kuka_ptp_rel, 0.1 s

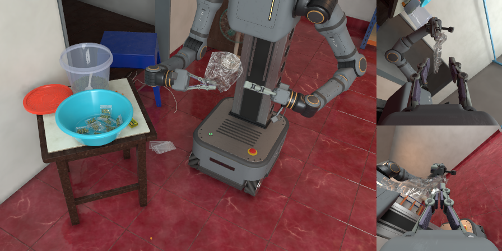R joints 9 5 91 101 -104 -30, 412 -26 746, -26 97 5, 63 21 -75, 2. L joints -26 36 119 133 -60 47, 358 96 762, 24 -96 15, 76 29 58, 46. Torso joints 471. Camera 1461 429 1538, -67 -34 -66, -50 86 6

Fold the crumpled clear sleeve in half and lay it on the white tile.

R: GRIP(0.3)
L: PTP_REL {A1 1.18, A2 -4.78, A3 0.36, A4 -5.27, A5 -1.74, A6 3.10}
